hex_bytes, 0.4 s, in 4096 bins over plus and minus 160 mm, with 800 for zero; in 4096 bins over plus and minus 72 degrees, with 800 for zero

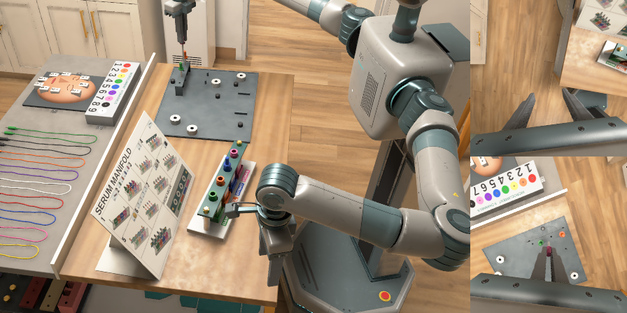R -196 965 1690, -1 100 -1, 59 1 80, 11. L 89 904 596, 0 100 0, -19 0 98, 71. Base. Camera 1181, 1 69 72, 100 -2 0

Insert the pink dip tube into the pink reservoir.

4345886717F77FB800EFF80080080080080080072C800800800
